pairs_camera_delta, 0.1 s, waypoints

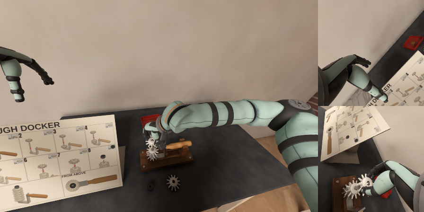R -32 143 445, -3 82 57, -77 -38 51, 28, tips 13 17 105, 20 57 106, 7 60 106. L -331 -47 286, -2 82 58, 14 57 -81, 81, tips 13 10 103, 18 -89 104, 3 -90 105. Base. Camera 532, 3 -82 -58

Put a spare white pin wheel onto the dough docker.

R: position x=+0 y=+0 z=+0 grip=-15 thumb thumb_x=+3 thumb_y=+24 thumb_z=-7 index index_x=-1 index_y=-12 index_z=-3 middle middle_x=-2 middle_y=-13 middle_z=-5 | L: position x=+0 y=+0 z=+0 rotation rx=+0.0 ry=+0.0 rz=+0.1 | base forward=+0 left=+0 turn_left=+0.0
